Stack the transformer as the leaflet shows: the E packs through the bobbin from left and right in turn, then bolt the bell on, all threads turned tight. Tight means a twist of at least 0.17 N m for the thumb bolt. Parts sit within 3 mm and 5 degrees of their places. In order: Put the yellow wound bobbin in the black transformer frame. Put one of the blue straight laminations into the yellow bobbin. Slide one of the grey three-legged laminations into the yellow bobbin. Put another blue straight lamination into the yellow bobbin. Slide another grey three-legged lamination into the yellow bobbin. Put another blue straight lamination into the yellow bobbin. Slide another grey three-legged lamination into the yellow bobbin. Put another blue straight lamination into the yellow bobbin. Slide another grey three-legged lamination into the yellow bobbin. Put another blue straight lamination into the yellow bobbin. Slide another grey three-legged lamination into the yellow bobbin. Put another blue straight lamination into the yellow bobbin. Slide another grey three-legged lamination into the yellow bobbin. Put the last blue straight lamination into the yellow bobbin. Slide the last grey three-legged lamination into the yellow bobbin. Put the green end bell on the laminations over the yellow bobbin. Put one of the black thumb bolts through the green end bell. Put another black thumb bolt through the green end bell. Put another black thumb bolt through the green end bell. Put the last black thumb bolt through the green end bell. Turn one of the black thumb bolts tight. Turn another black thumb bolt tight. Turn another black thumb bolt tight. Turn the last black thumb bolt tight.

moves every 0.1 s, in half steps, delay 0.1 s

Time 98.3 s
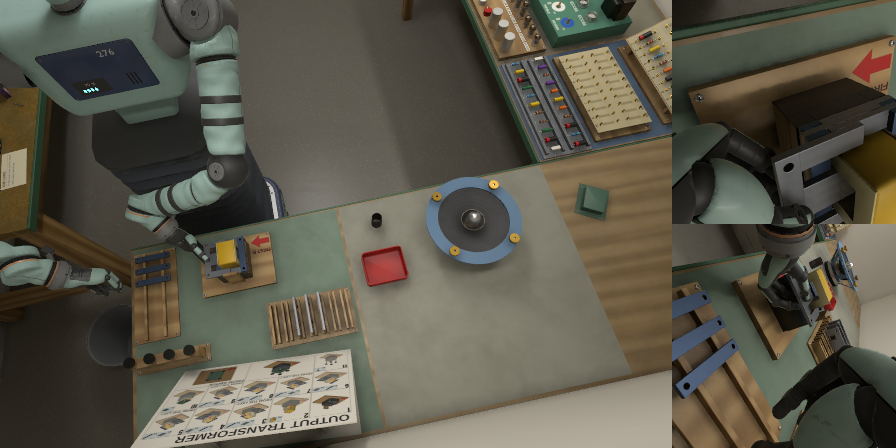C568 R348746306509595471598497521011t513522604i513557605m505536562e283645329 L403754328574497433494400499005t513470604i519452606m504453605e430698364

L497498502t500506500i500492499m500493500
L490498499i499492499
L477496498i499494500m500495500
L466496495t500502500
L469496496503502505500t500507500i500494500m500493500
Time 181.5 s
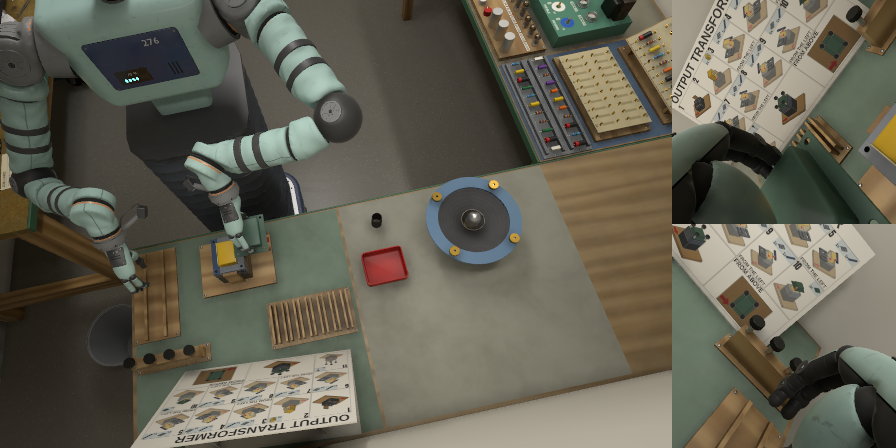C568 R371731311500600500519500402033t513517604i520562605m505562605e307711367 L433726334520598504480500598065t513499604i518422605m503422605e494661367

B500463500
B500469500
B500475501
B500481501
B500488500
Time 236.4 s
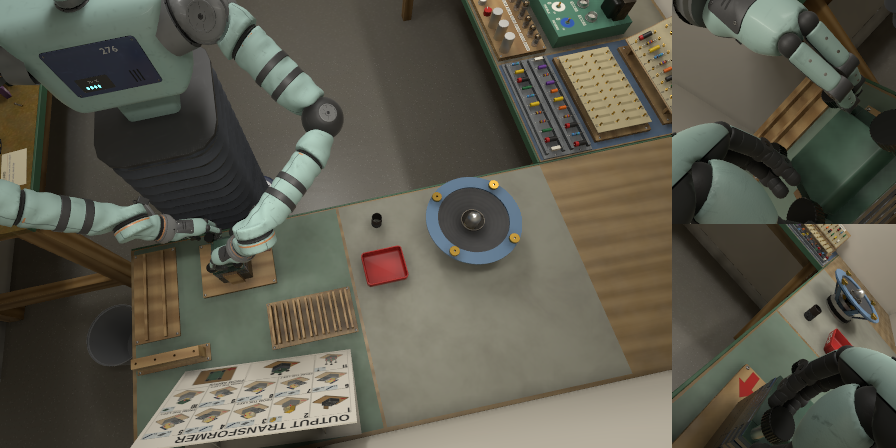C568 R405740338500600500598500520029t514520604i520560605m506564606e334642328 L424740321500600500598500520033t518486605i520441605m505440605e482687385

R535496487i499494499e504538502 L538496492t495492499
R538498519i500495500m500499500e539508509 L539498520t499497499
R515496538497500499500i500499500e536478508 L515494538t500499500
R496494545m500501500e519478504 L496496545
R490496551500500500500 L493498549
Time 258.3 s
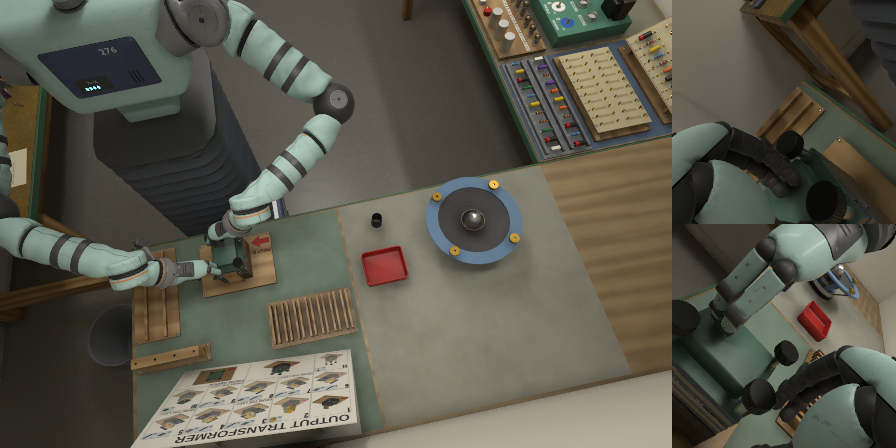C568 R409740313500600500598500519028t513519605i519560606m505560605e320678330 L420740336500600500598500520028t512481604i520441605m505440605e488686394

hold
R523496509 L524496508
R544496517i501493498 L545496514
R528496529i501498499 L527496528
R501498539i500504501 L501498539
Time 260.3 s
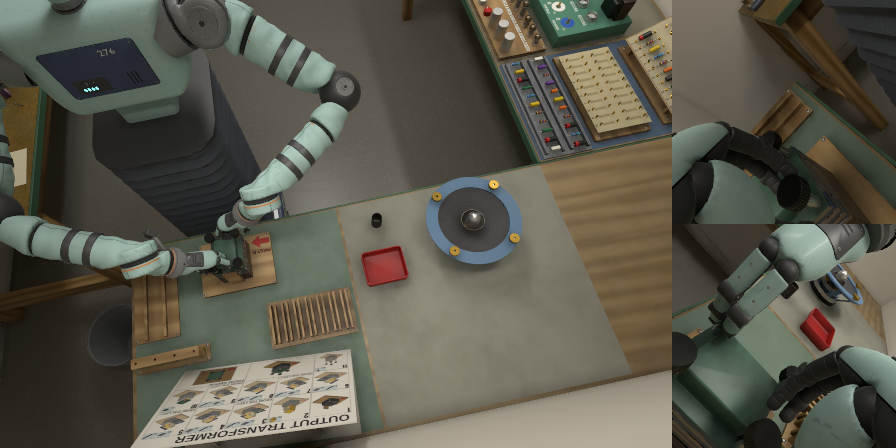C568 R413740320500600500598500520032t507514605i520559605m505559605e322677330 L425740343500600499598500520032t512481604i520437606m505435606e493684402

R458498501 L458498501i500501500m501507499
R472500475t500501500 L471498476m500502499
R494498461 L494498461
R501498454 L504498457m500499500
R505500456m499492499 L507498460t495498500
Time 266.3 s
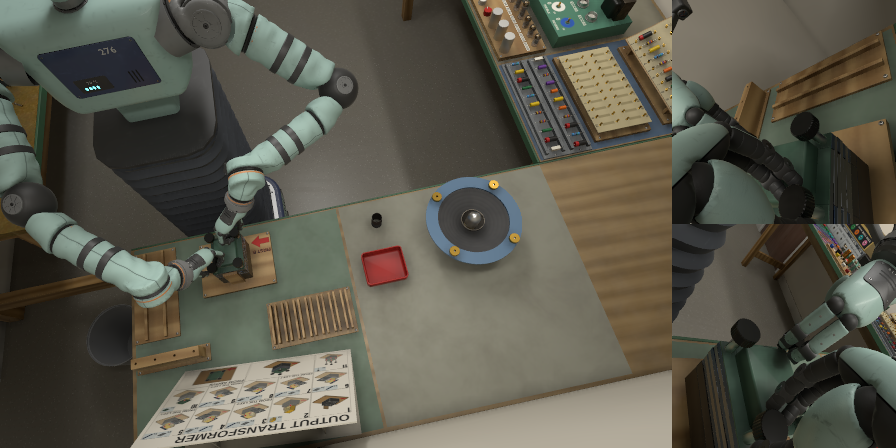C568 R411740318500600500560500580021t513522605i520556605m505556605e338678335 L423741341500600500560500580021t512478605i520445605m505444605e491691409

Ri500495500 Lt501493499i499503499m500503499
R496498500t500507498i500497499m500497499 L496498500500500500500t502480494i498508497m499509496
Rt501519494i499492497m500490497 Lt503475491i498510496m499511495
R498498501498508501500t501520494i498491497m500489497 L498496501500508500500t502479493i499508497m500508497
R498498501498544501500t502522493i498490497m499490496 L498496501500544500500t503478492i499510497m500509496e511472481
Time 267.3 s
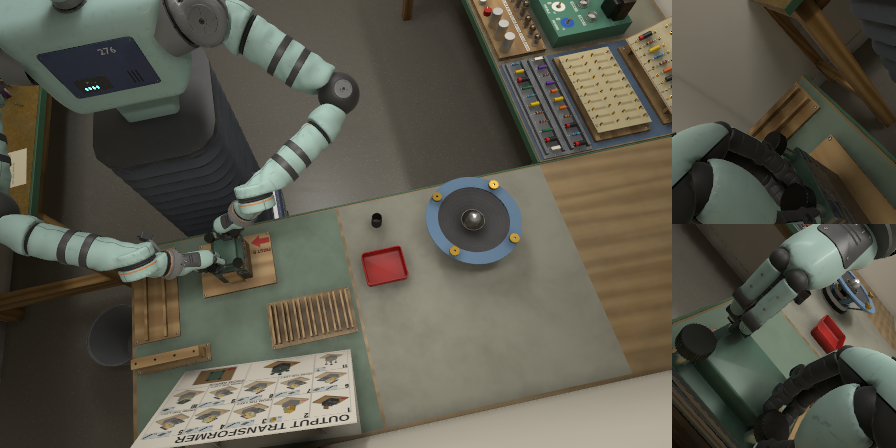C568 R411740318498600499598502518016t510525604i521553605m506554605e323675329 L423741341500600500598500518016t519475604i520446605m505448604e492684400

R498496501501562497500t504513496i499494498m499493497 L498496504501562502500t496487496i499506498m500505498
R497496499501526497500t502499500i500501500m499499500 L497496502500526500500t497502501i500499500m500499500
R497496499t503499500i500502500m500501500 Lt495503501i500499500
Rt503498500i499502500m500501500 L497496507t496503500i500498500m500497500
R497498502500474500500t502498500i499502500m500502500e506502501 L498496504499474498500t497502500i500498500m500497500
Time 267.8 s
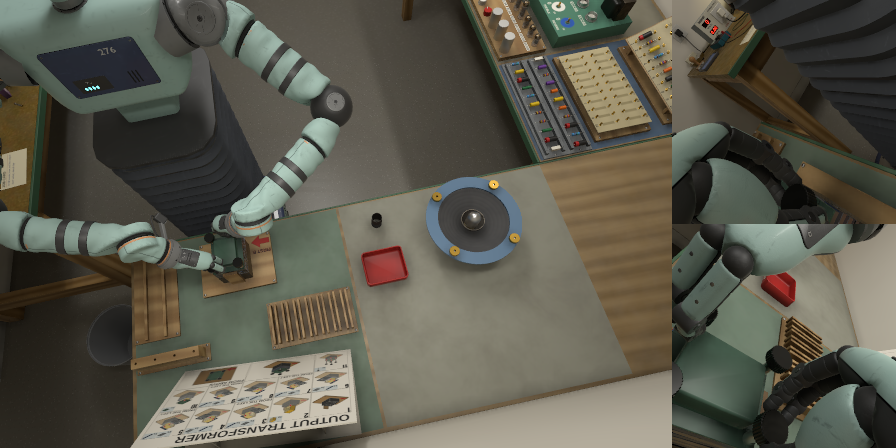C568 R411740318500600500598500482019t508523604i522554605m506556606e319673328 L423741341499600500598501482018t521477604i519444605m504448604e488684391

R497498502498438501500t501496500i500504500m500503500 L498498501499438498500t499503500i500497500m500497500
R498496501498416501500m500504499 L498498501500416500500t499502500m501497500
R498496501500406500500i500503500m500502499 L499498503500406500500m500498500
R499496503502402499500t503504501i499496500m500495500 L499496503500402500500t494495500i501504500m501503501e509520551
R499496503502400499500m500496501 L497496502500402500500t494495500m500503501
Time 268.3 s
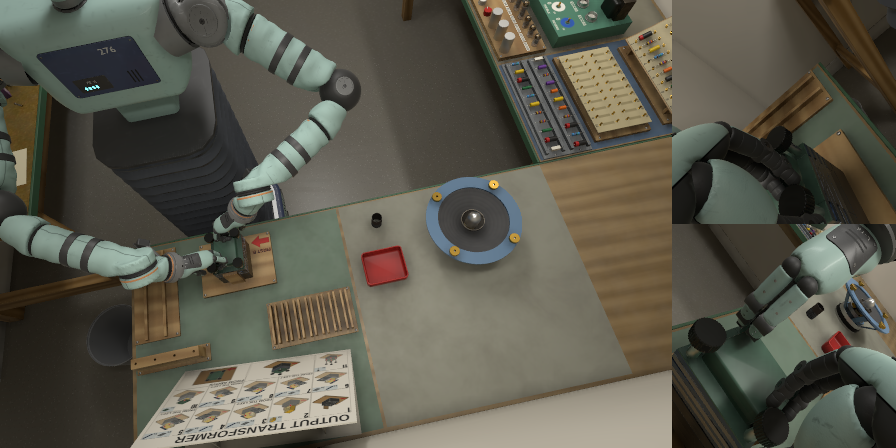C568 R411741318499600500588501547027t510519604i521559605m506560605e325677330 L423741341501600501588499548025t518480604i519441605m505443604e492684401

R498496504502418499500m500496500 L498496501498420501500i500504500m501503501
R498496504500458500500t501505500i499501500m500501500 L498496501497458499500t499500500i500505500m500499500
Rt501511497i499496499m500495498 Lt500495499i499502500m500503499
Rt502524492i498490497m499489496 Lt502483495i499508498m499509496
Rt504532485i498484494m499484493 Lt503471489i498512495m499514494
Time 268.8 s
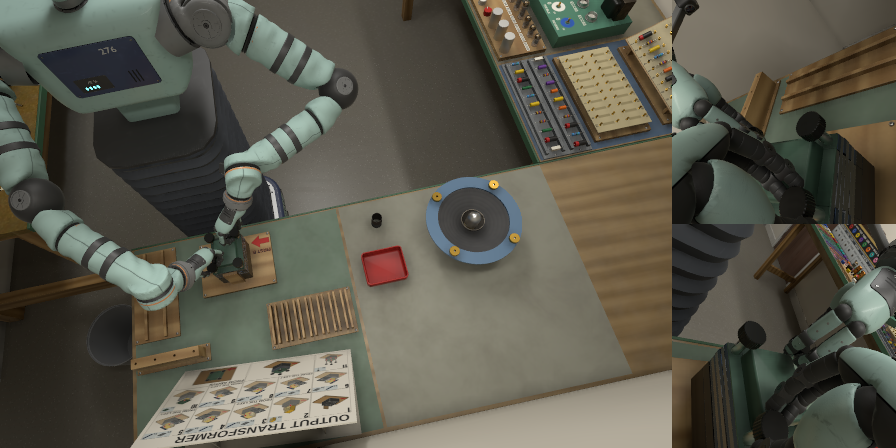C568 R411740318500600501556499583019t513524605i520555605m506555605e342677336 L423740341500600500556500583020t513478605i520446606m505445605e491692409

R498496504 Lt503474490i498510496m499511495
R498496504498520501500t504531485i498484494m499484493 L498498501500520500500t503472489i498511496m500512495
R499496503498560501500 L497498502500560500500t503470486i498513495m500513494
R498496501499590498500 L497496502500590500500t502469485i498515494m500514493e513448454
R497496499499600498500 L497496499500598500500t500469486
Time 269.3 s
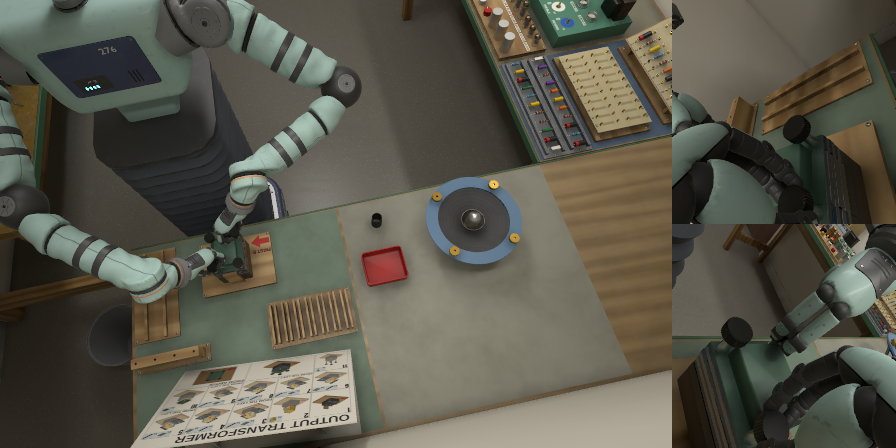C568 R411741318499600500579501562015t509525604i521553604m504553605e334678334 L423741341501600500579499562016t517475604i520446605m504447605e493687406

R498496501499598498500t510528488i496487496m501487495e442460473 L496496500501596502500t498470486m500513494
R498496501499590498500t513530486i496486495m501485493 L495496503501590502500t495471487i498516494m501511495
R497496502501578497500e480480491 L494496506499582503500t491472487i498517494m501509496
R498494501501548497500t514531485 L495494508500550500500
R497494499499518498500t516531486m498483492 L495494508500518500500t486473487i499518493
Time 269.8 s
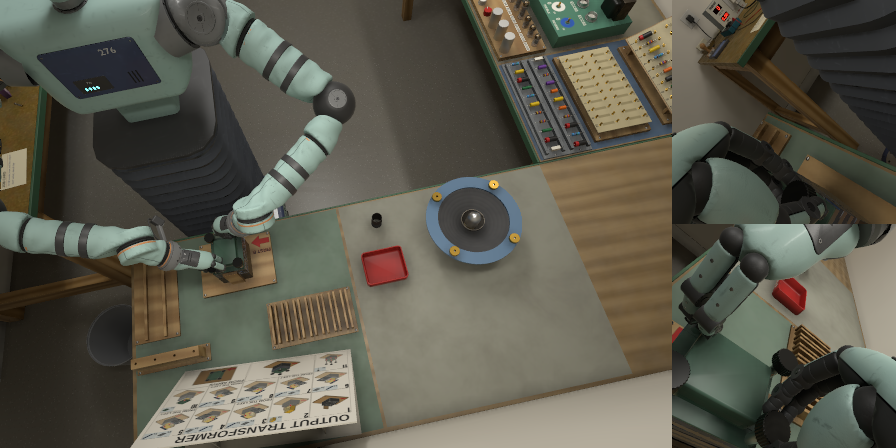C568 R411741319500600501599500486014t504526603i521551604m506555605e319671328 L423741340499600500599501486011t525472603i519445605m504452604e489682392

hold
Rt518531485 L496494509t483473487m501507496
R498496504500500500500 L498496504500500500500
Lt482473486i497517494
Rt520532484i496486494
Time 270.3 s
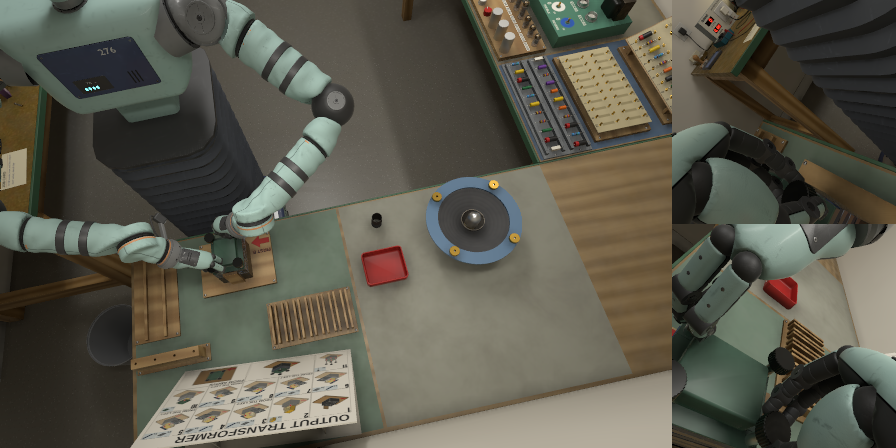C568 R411741319501600500599500483014t504526603i521551604m505555605e319672328 L423741340498600500599501484011t525473603i522445605m504452604e488682391

hold
R498496504500500500500 L497496502500500500500
Rt521532483
hold
hold
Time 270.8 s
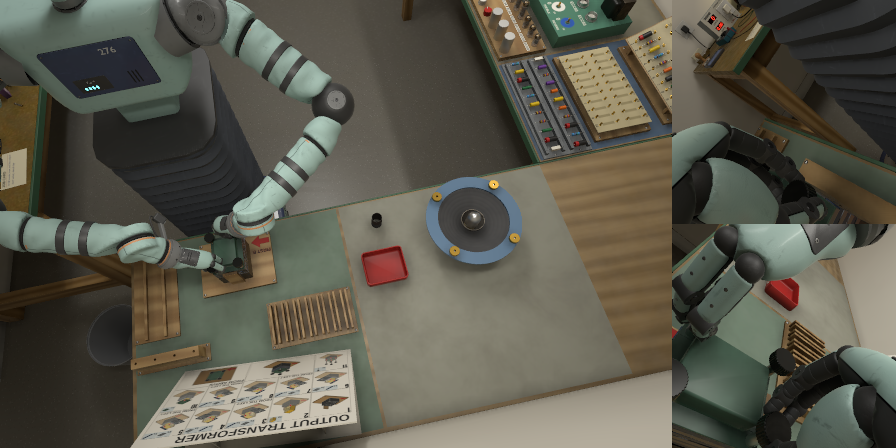C568 R411741319501600501599500484015t506526603i520551604m504554605e319672328 L423741340498600500599502485012t524473603i522445605m504451604e489682391

Rt519532485i497486495 Lt484473487i496516494m500507496
Rt511516496i498493498m500492497 L496496505501504497500t490487496i498508498m500503499
Rt499500500i500499500m500499500 L495494508501506497500t500501500i501500500m501500500
Rt499499500i500501500m500501500 L495496508i501499500m501499500
R497496502t500499500i500502500m500502500 L495496508t499502500i500498500m501498500
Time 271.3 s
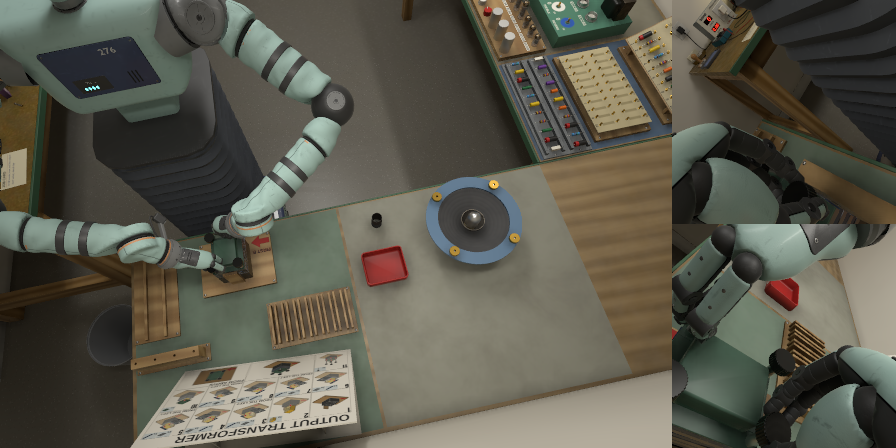C568 R411741319501600501599500484017t505524604i520552605m504555606e319672328 L423741340499600500599501483014t526474603i522444605m504451604e488682390

R496492500498504501500t501499500i500502500m500502500 L496490509i500498500m500497500
R497484499t501498500i500503500m500503500 L498484508t498502500i500497500m500495500
R497474499t504494500i500507500m500506500 L500476504t494506500i499495500m500491500
R494470502500496500500t505495501i499508500m501504500 L502472499500496500500t491507501i499497500m501490500
R488480510500484500500t505497500i500504500m501501500 L507480488500482500500t491505501i498499500m501493501
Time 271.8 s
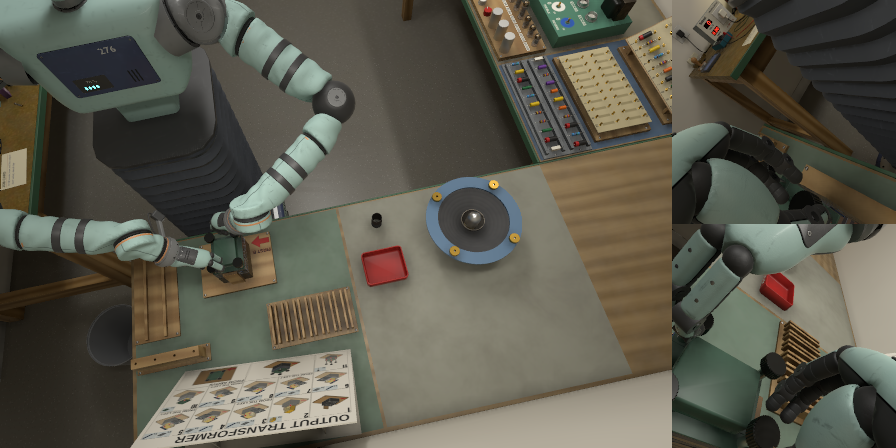C568 R411737319500600500599500483027t508520604i520559605m504561606e318670327 L423737341499600500599501483025t522479604i522440605m504443604e489680390

R481492522500470500500 L516490480502470499500t493502501m501498501
R471496533500464500500t502500500 L524496471502466499500t496500500
R466496540500464500500i500499500 L529498463499464498500
R477498546500462500500 L518496458497462499500
R492498548500462500500t501500500 L504496457500462500500
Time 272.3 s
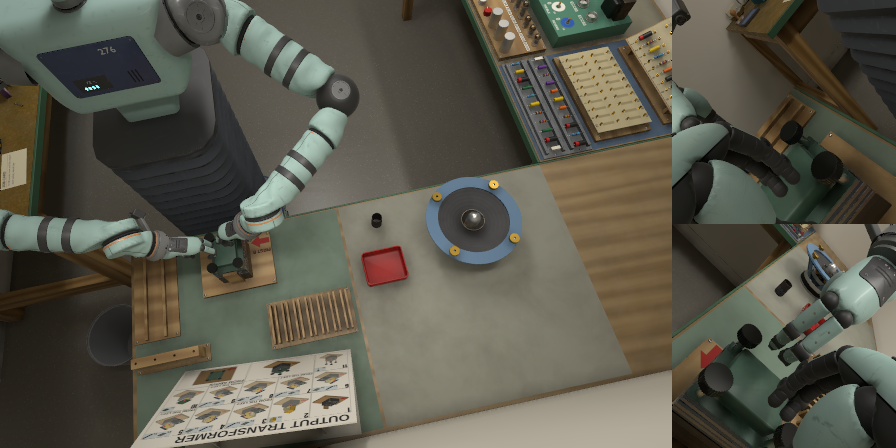C568 R405735326500600499599500512030t512518604i520561605m505561606e313668327 L429736333500600500599500513030t513482604i520439605m505439605e491678393

R505498549501462502500 L491498456500462500500
R510502546501464502500 L486502456499462498500
R510506534502464499500 L488506470499464498500
R505510523502464499500 L491510482498466501500
R501514513500474500500 L494512494498476501500
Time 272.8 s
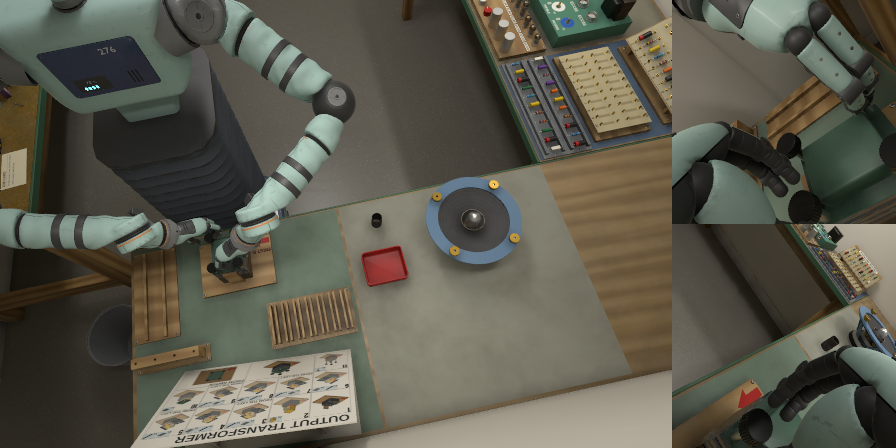C568 R407737337500600500588500547030t513518604i520561605m505561606e317672328 L427737322500600501588500547030t513482604i520439605m505439605e489679389

R499514506500486500500 L497514502499486498500
R497510502 L497510502
R497504499 L497504502
R497500499 L497500502500500500500
hold
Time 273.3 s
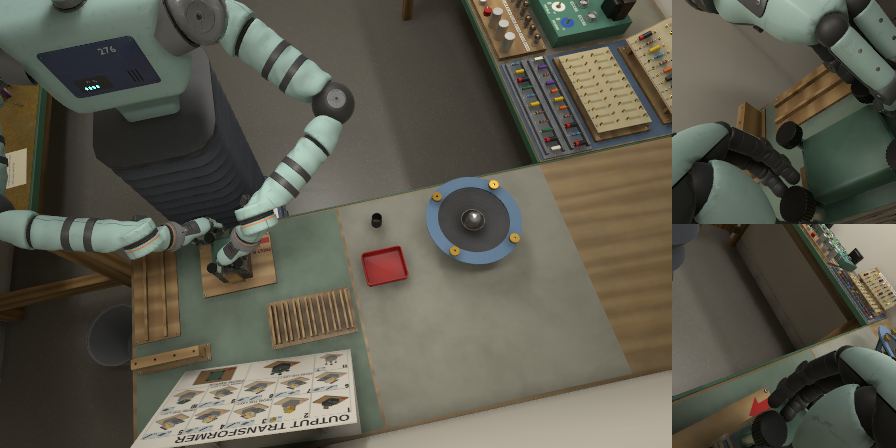C568 R407740338500600501583500555030t513518604i520561605m505561606e320676329 L427740322500600500583500555030t513482604i520439605m505439605e489681390

L498498501
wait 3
L497496502
hold
L497496502
hold
hold
R498498504497500499500t500502500i500498500m500497500 Lt499498500i500503500m500503500
Rt500505500i500495500m500494500 L498496501t499496500i500505500m500505500
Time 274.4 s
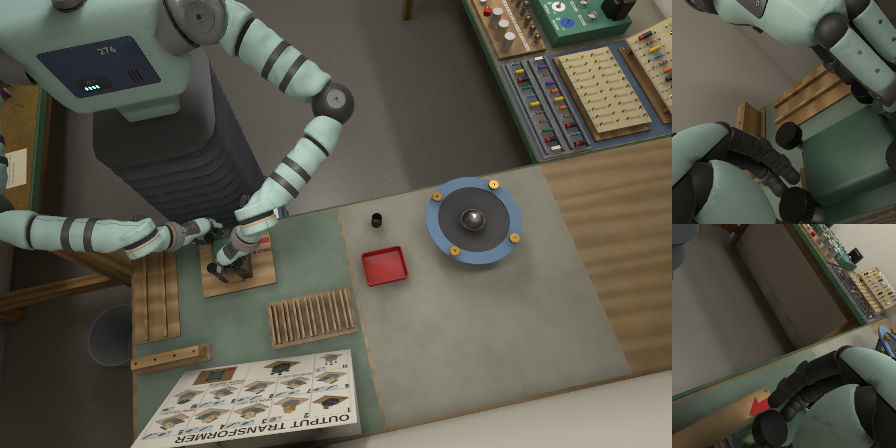C568 R407740338500600500583500555030t513518604i520561605m505561606e320676329 L427740322500600500583500555030t513482604i520439605m505439605e489681390

Lt500496500i500505500m500505500
Rt500504500i500495500m500494500 Lt500496500i500506500m500505500
Rt500504500i500495500m500499499 Lt500501500i500506500m500505500
Rt500499500i500495500 Li500504500m500503500
Rt500501500i500499500m500498499 Lt501488497i499506498m500506497
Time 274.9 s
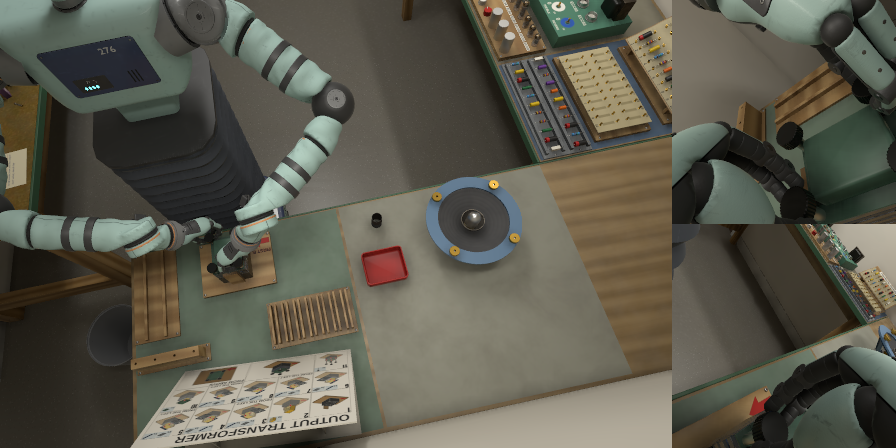C568 R407740338500600499583500555020t513522605i520554606m505556606e319676329 L427740322500600500583500555021t513480605i520446606m505446606e489681390

R497498502500506500500t501512496i499495498m500492497 L499498503500506500500t503474492i498510496m499510495
R496498500500538500500t502524491i498489496m499487495 L499498503500538500500t504467486i497516493m499515492
R496498500498574501500t503528489i497487495m499485494 L498496501499572498500
R495498503500588500500t504529488i497485495m499484493e472508501 L497496502500590500500t501470486i497519492m500516492
R497498502501592497500t507530487i497485494m499482492 L497496502500594500500t498472488i498518493m500515493
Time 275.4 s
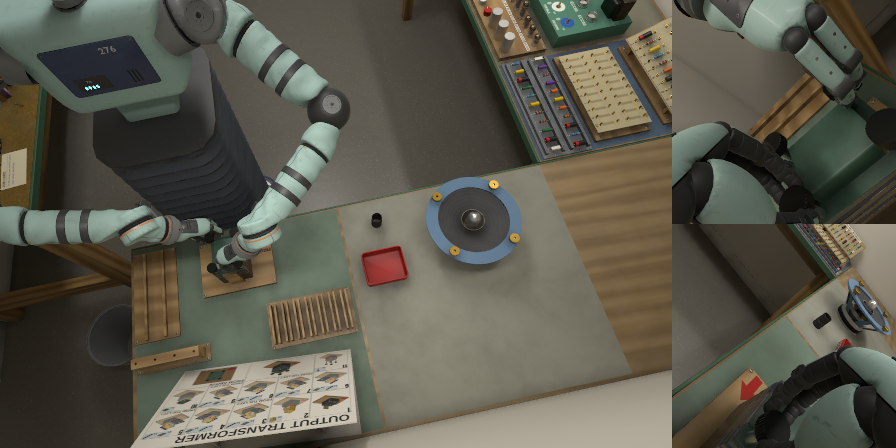C568 R407741338499600499596502529016t510525604i521553605m505555605e317672328 L427740322500600500596500529016t517475604i519446605m504447605e486681386

R497496499499598498500 L495496503500596500500t497471487i498520492
R497496499499600498500t509527489i498487495m500484493 L496496505500598500500t499474489i498518493m500512494
R498494497498572497500t505512496i499494498m501492497 L498496504500570500500t496487496i499508498m500505498
R496494498496532498500t502499500i499501500m501500500 L499496506499530498500t497501500i501500500m501498500
Rt502498500i498502500m499501500 Lt495502500i501499500m500496500
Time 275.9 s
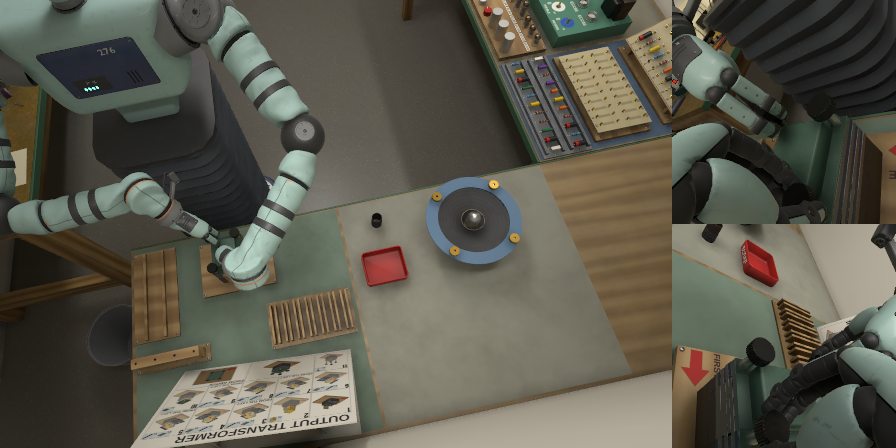C568 R407740338501600500585500448016t506525603i522552605m506556606e314688335 L426740321499600500585501447014t524475604i518445606m504451604e473681371

R498496501500500500500t502498500i498501500m499502500 L500496507499500498500t495502500i500498500m501496500
R498498504501470502500t501498500i499501500m500502500 L500496504499470498500t496502500i499498500m500497500
R498500504499428503500t501496500i500503500m500504500 L498496501502428499500t498503500i499496500m500496500
R497500502501408502500 L497498499500408500500t496504500i500497499m500494500
R496496500501406502500i500502499e514424470 L500498500500406500500t495503501i501498500m501496501
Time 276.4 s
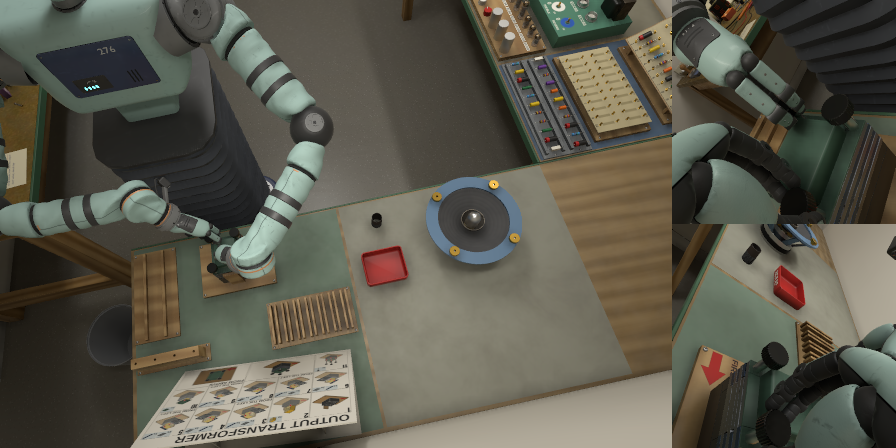C568 R407741339499600499596500470023t508522603i521557605m505558606e313683332 L426740322500600500595500470023t519479604i518443606m505445605e478681376

R497494499500410500500t505504501i499495500m501494500 L501496502500408500500t495496501i502505500m501503501
R499496498500412500500i499496500m501494499 L499496503498410501500i501504500m500504500
R500494500502424499500i500501501m500494500 L498496504498424501500t498494500i501506500m500505500
R499496503503458498500t501504500m500500499 L497496502498460501500t499494500i500501500m500506500
R498496504i500497499m500497499 Lt500495499i500503499m500502499
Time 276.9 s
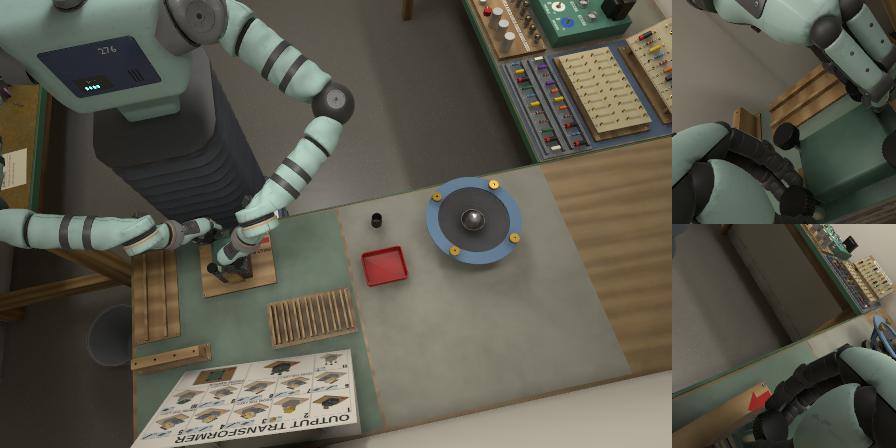C568 R407740338499600499586501550021t512523604i520556606m506556606e319673328 L427740322500600500586499551021t513477605i520444606m505444605e489680389

R497496502500498500500t501517495i499489497m500492497 Lt503483494i498509497m499508496
Rt503527489i498484495m499486494 L497498502500500500500t504474490i498512496m499511495
Rt503531485i497484494m499483492 Lt504473489m499511495
R498496504500514500500t502526489i498488496m499487494 L496496500500514500500t505472488i498513496m500512495
R498498501498548501500t502524490m500488495 L496496500500548500500t506469486i497515495m500514494
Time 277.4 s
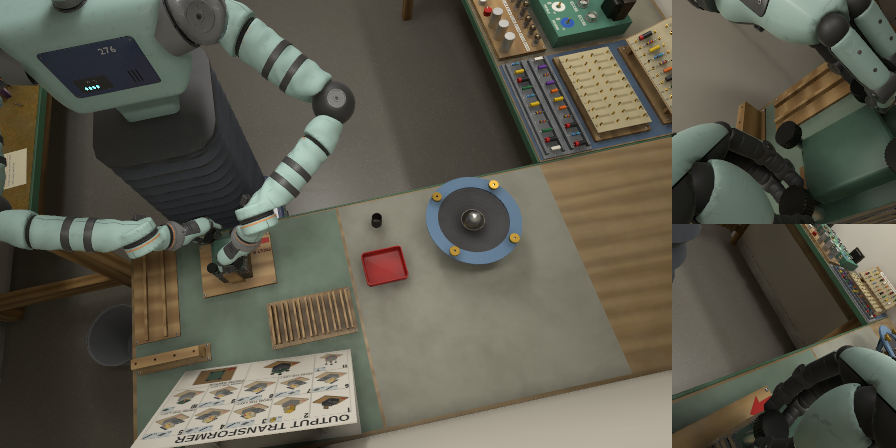C568 R407740338500600500584500554016t513525604i520553605m505554605e320674329 L427740322500600500584500554017t512475604i520446605m505446605e489680390

R497498502498576501500t504527488i498487496m500487494e479472490 L496496500500576500500t505468485i497515494m500514493
R497498502501586497500t506530486i497486495m500485493e470520505 L497496502500586500500i498516494
R498498501501590497500i497487495 L495496503500590500500t500469485
R497496499499596498500t512529486m498483492 L494496506500596500500
R498496497497598499500t515529487i497489496m497482492 L495494508500598500500t493471486i497518493m500510495
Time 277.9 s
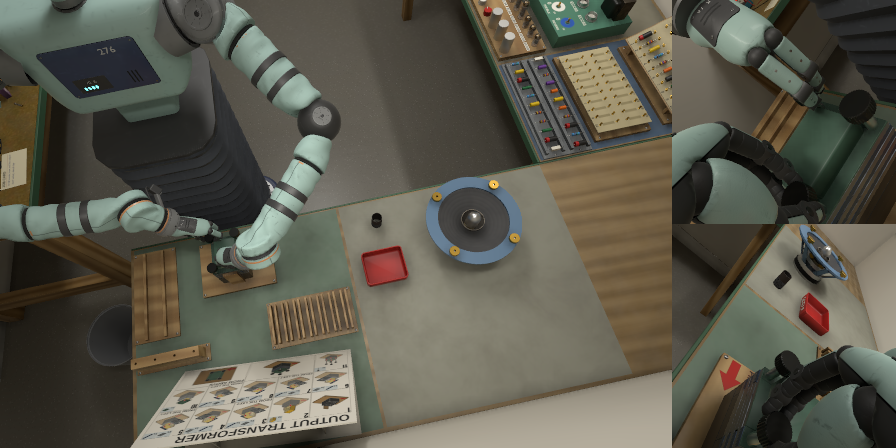C568 R407741339499600501600501492014t504527603i521550604m507556605e314676329 L427740321500600500600500493014t522474604i520445605m505449604e481681380

R498494497496568498500 L495494508500568500500
R498494497496528498500t518528487 L498494508500528500500t488472487i497519493
Ri495487494
Lt486472486i499518493
Rt518528486i495485493m501486493 L499496503500500500500
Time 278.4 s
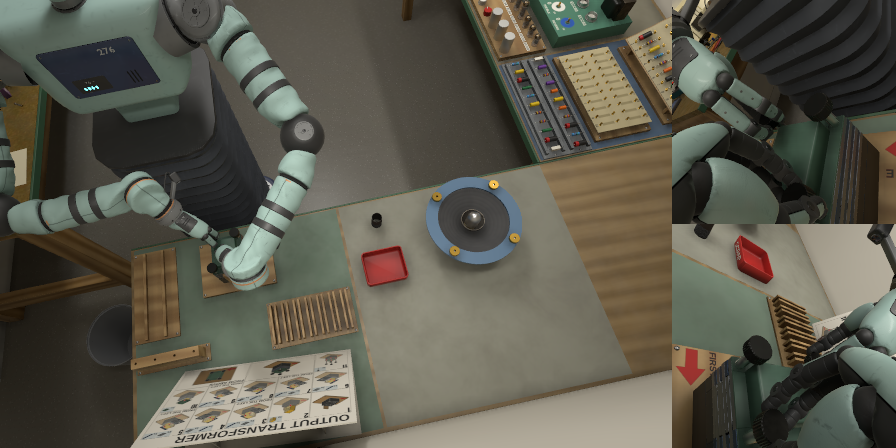C568 R407741338501600499585499447012t504528603i522552605m503553605e314687334 L426741321500600500585500447012t525472603i519446605m504450604e473680371

Lt484472486
hold
Rt519528485 Lt482472486
Rt518528487m500487494 Lt484473487i498516494
Rt510514496i497492497m500493497 L498496504t493486495i500508497m500504498
Rt499500500i500499500m499500500 L499494506500504500500t501500500i501500500m500501500
Rt500499500i500501500m500501500 Lt500501500i500499500m500499500
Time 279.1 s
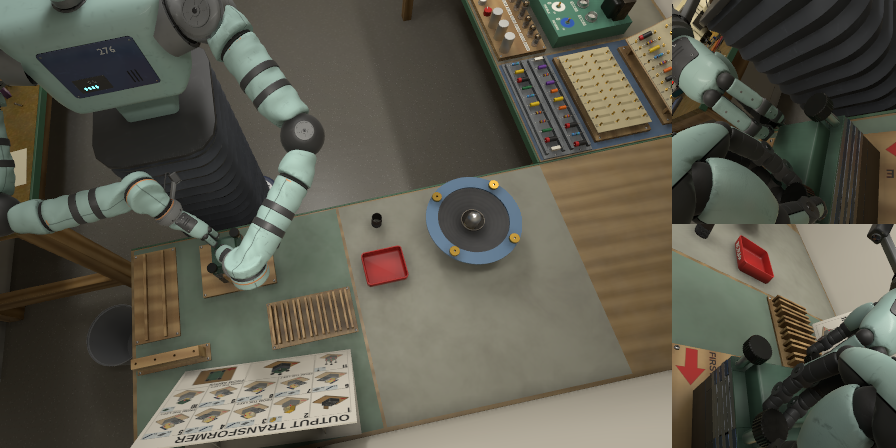C568 R407741338501600499585499447013t504527603i522553605m504553605e314687334 L427741321500600500585500448012t524472603i519445605m504450604e473680371

Rt501499500i500502500m500502500 Lt499502500i499498500m500498500
R497492502t501499500i500502500m500502500 L499492506t498502500i499498500m500498500
R498488504t501497500i500503500m500503500 L498488504t499503500i500497500m500497500
R497482502501500502500t505492501i500507500m501506500 L499480503t494508500i501495500m501493500
R497474499501498502500t508492501i498506500 L499472503t492509501i501497500m501492500
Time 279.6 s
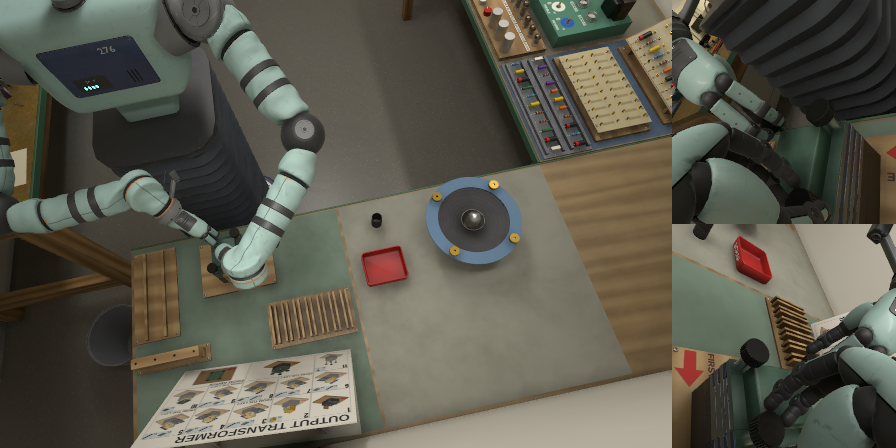C568 R407739338500600499585499447021t504524603i522557605m504557605e314687334 L426739322500600500585500447020t525476604i519442605m504446604e473680371

R495476492500488500500t507495501i498502500m501503500 L502476511500488500500t490505501m501495501
R492486479500474500500t504499501m501500500 L505486523500474500500
R490494469500466500500t502500500 L508492535500466500500t496499500
R485496458500464500500 L511496547500464500500t498499500
R492496453500464500500t501500500 L503498553500462500500m501498500
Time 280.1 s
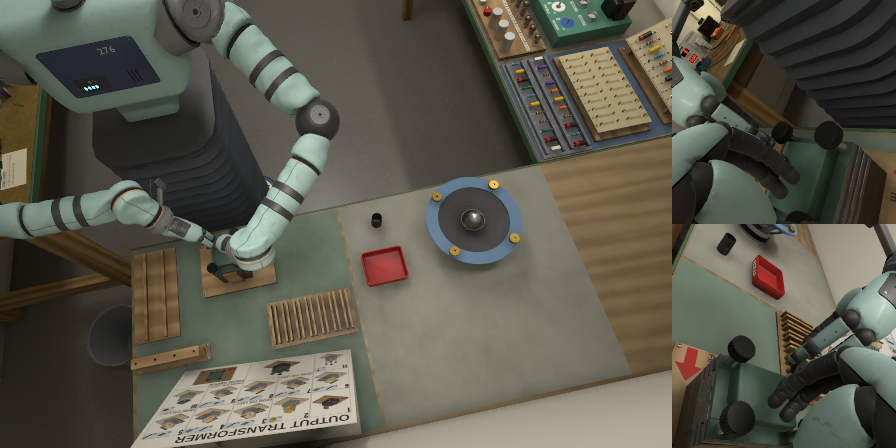C568 R405736334500600500592500462030t511518604i520560605m505560605e311680331 L428735326500600500592500462030t514483605i520439605m505441605e481678378

R505498456500462500500 L491498549500462500500t499500500
R519498459500462500500 L479500542501464502500
R526500462500464500500 L470500538501464502500
R524502471500464500500 L473504532500464500500
R515508483499462498500 L481508522500464500500
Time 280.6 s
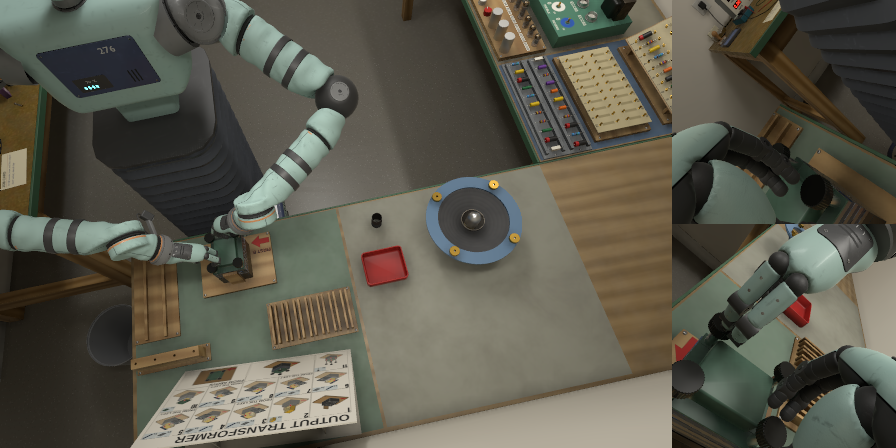C568 R409736320500600500600500500030t512518604i520560605m505560605e315670327 L424736339500600500600500501030t513482604i520439605m506439605e491678392

R507512493499468498500 L489512512501470502500
R500514500500482500500 L493514504501482502500
R497512502498492501500 L497512502500492500500
R497508502 L497508502
L498504501
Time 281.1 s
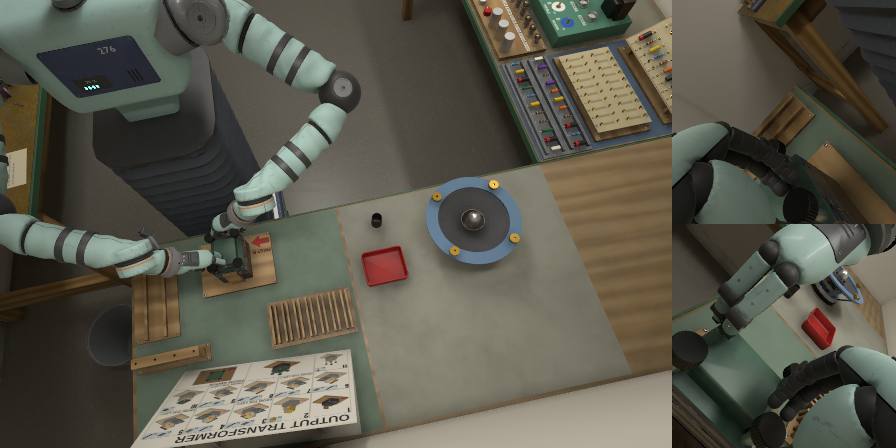C568 R411739319500600500598500519030t512518604i520560605m505560605e321675329 L423739341500600500598500520030t513482604i520439605m506439605e492680397

hold
R497498502
L497496502
Lt500499500
Rt501503500i500499500m500499500 Lt500497500i500501500m500501500
R498498501501498497500t501508499i499497500m500496499 Lt500492498i500504499m500504499
R500498500500472500500t501503500i500499500m500498500 L498498501499474498500t500497500i500501500m500502500
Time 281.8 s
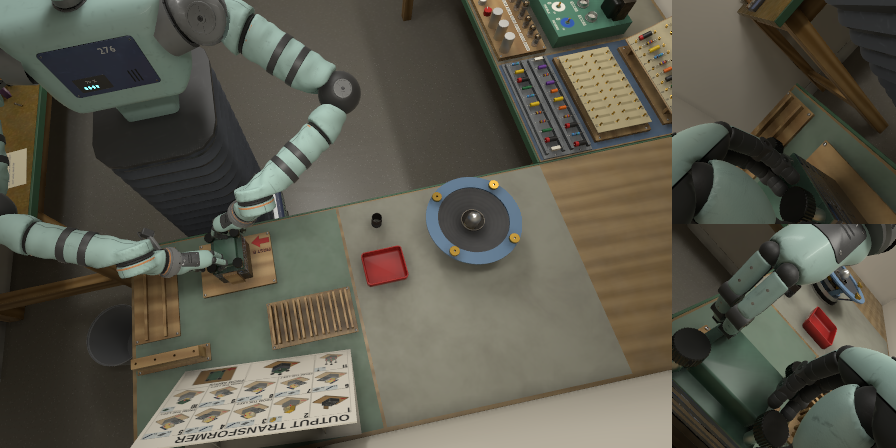C568 R411740319500600500598501520029t512518604i520560605m505560605e321675329 L423740341500600500598500520029t513481604i520439605m506439605e492680397

R497498499498434501500t500499500m500500501 L498498501499432498500t500502500m499500500
R499496503500408500500i500496500m500496500 L498496504500408500500i500503501m500504501
R500496504500400500500m500495500 L496496505500402500500t500502500i500504500e492550548
R499496506500426500500m500495500 L498496501498426501500i500505500m500505500
R498496504500468500500t500502500i500499500m500499500 L500496500497466499500i500506500m500504500
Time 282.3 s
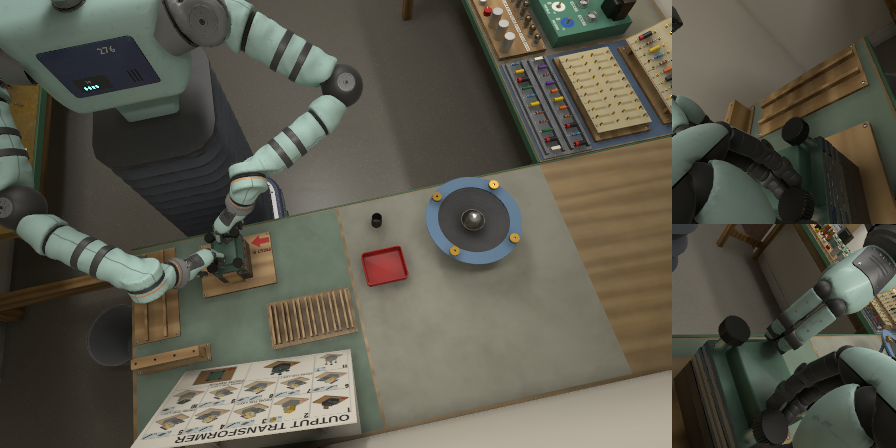C568 R411740318500600500567500574024t513520604i520556605m505556605e337678335 L422740341501600501568499573025t513481604i520443606m506444606e493685405

Rt501510498i500497499m500497498 Li500501500m500502499
Rt501517496i499494498m500494497 Lt500494499i499503499m500504498
Rt501509498i499497499m500496498 Lt501485497i499506498m499508497
Rt501509498i499495499m499495498 Lt502478493i499510496m499511495
R497496502498528501500t501511497i499494498m499493497 L498496504500528500500t502479493i499510496
